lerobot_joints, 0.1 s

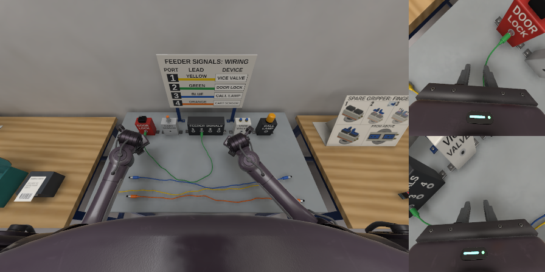R joints 5 22 -35 105 15 -83 61, 492 -159 80, 40 -16 -90, -58 -81 -11, 30. L joints -5 20 -4 105 -1 -81 51, 492 339 80, 32 28 -90, 66 -75 0, 30. Torso joints 874. Base. Head 0 55. Camera 126 1 724, 57 0 -82, 0 -100 0
{"right_j1.pos": 4.6, "right_j2.pos": 21.7, "right_j3.pos": -34.9, "right_j4.pos": 105.3, "right_j5.pos": 14.5, "right_j6.pos": -82.7, "right_j7.pos": 60.6, "right_grip.pos": 28, "left_j1.pos": -4.8, "left_j2.pos": 19.9, "left_j3.pos": -3.6, "left_j4.pos": 104.5, "left_j5.pos": -1.4, "left_j6.pos": -81.0, "left_j7.pos": 51.3, "left_grip.pos": 28, "t1.pos": 874.1, "forward.pos": 0.0, "left.pos": 0.0, "turn_left.pos": 0.0, "pan.pos": 0.0, "tilt.pos": 55.1}

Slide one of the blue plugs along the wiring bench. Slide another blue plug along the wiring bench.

{"right_j1.pos": 1.0, "right_j2.pos": 26.1, "right_j3.pos": -33.3, "right_j4.pos": 108.4, "right_j5.pos": 18.3, "right_j6.pos": -84.8, "right_j7.pos": 63.6, "right_grip.pos": 28, "left_j1.pos": -6.5, "left_j2.pos": 23.7, "left_j3.pos": -8.4, "left_j4.pos": 106.3, "left_j5.pos": 5.3, "left_j6.pos": -83.9, "left_j7.pos": 58.8, "left_grip.pos": 28, "t1.pos": 874.1, "forward.pos": 0.0, "left.pos": 0.0, "turn_left.pos": 0.0, "pan.pos": -0.2, "tilt.pos": 55.1}
